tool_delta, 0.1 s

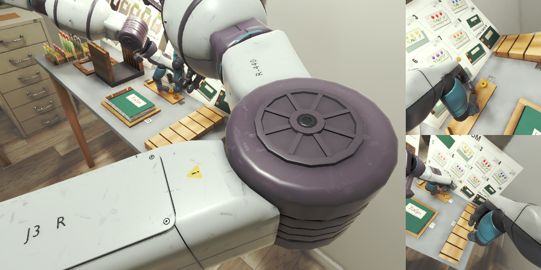R -31 387 601, -24 94 -24, 65 34 68, 14, tips 21 40 153, 34 75 154, 10 75 155. L -91 563 830, 0 100 -1, -96 0 -28, 4, tips 24 -39 133, 27 -72 136, 9 -55 85. Base. Camera 578, 4 69 72, 100 -6 0

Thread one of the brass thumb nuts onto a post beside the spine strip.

R500500500500500500499t500500500i500500500m500500500 L500500495500500500496t501495498i500504498m500500497 B500500500
